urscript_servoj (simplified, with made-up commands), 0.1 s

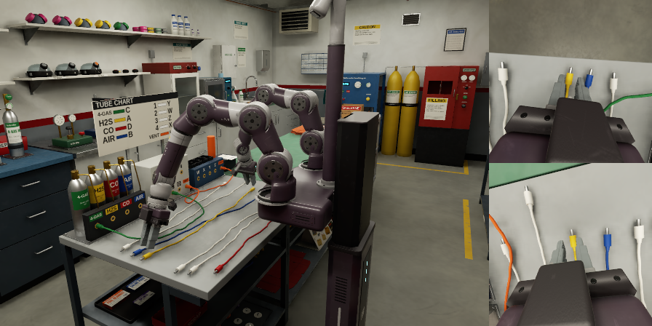R joints 2 19 49 88 -52 32 135, 420 -292 51, 3 -42 -91, -100 -1 -2, 23. L joints 19 23 46 84 -58 26 116, 425 406 51, 5 41 -91, 99 -12 0, 23. Torso joints 749. Base. Camera -385 1137 623, 49 -83 -28, -86 -50 -2
right: servoj([0.0286, 0.3338, 0.8601, 1.5365, -0.9086, 0.5601, 2.3549])
right: rq_move(193)
left: servoj([0.3373, 0.4043, 0.8044, 1.4740, -1.0054, 0.4611, 2.0261])
left: rq_move(193)
set_torso([0.749])
set_base([0.000, 0.000, 0.0000])

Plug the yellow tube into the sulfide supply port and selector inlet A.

right: servoj([0.0256, 0.3560, 0.8685, 1.5194, -0.9118, 0.5638, 2.3697])
left: servoj([0.3371, 0.4136, 0.8237, 1.4571, -1.0247, 0.4552, 2.0480])
set_base([0.000, 0.000, 0.0001])
